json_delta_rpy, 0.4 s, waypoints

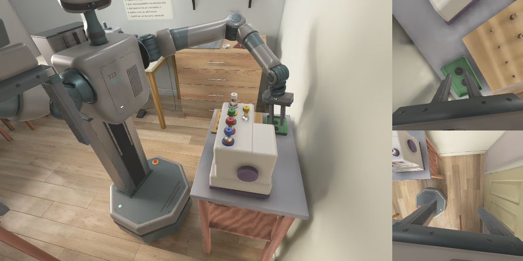R 405 -446 472, 0 0 -100, 0 -100 0, 128. L 709 347 51, 17 3 -98, -97 21 -16, 38. Base. Camera 710 -507 693, -37 66 -66, 90 43 -7

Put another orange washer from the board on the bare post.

{"right": {"position": {"x": -0.3, "y": 0.3, "z": 0.2}}, "left": {"position": {"x": -143.7, "y": 21.1, "z": 22.9}, "rotation": {"roll": -1.5, "pitch": 6.4, "yaw": 5.1}}, "base": {"forward": 0.0, "left": -0.1, "turn_left": 0.0}}
